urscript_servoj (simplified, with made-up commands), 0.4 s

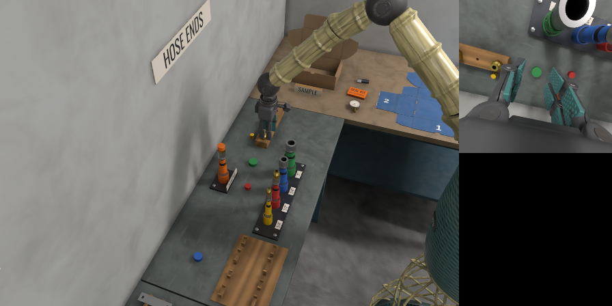R joints 137 21 -2 96 -20 -41 8, 768 -414 195, -1 1 -100, 14 99 1, 44. Torso joints 713. Base. Camera 555 838 1388, 20 -66 -72, -97 -25 -4
servoj([2.3826, 0.3610, -0.0304, 1.6696, -0.3574, -0.7166, 0.1447])
rq_move(155)
set_torso([0.713])
set_base([0.000, 0.000, 0.0000])

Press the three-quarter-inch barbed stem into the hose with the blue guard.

servoj([2.2662, 0.4652, -0.0276, 1.5110, -0.4022, -0.7415, 0.0647])
set_torso([0.714])
